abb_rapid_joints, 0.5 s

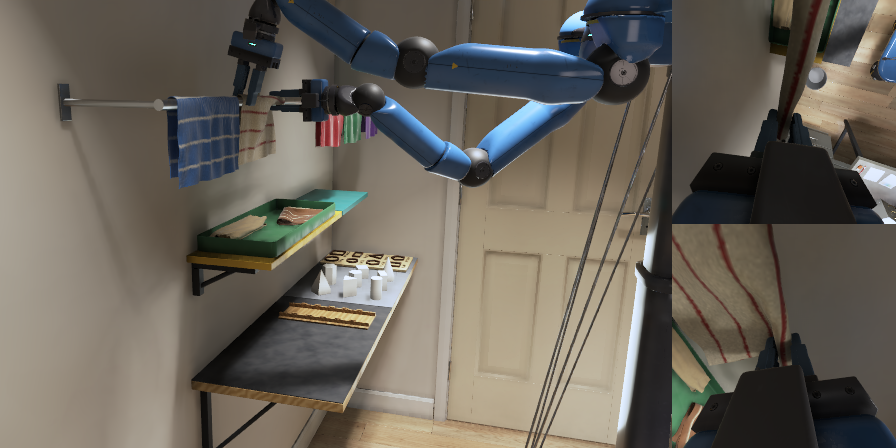R joints -31 47 79 -45 -49 -55, 789 75 1440, 100 -2 -3, 3 0 100, 22. L joints 4 87 37 1 -108 -95, 788 266 1449, 27 0 -96, -96 2 -27, 21. Torso joints 842. Base. Camera 291 1438 1468, 24 -95 -22, -97 -25 2
T_ROB_R: MoveAbsJ [-31.1,47.2,79.4,-45.1,-48.6,-55.2], vmax, fine, tool0;
T_ROB_R: g_MoveTo 21.6;
T_ROB_L: MoveAbsJ [4.4,86.5,36.8,1.4,-107.6,-95.0], vmax, fine, tool0;
T_ROB_L: g_MoveTo 20.7;
Set_torso [841.6];
Set_base [0.0,0.0,0.0];

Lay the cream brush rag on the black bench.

T_ROB_R: MoveAbsJ [-31.3,46.6,80.6,-44.8,-49.2,-55.5], vmax, fine, tool0;
T_ROB_R: g_MoveTo 18.3;
T_ROB_L: MoveAbsJ [4.4,86.7,36.5,1.3,-107.4,-95.1], vmax, fine, tool0;
T_ROB_L: g_MoveTo 16.8;
Set_base [0.1,0.0,0.0];
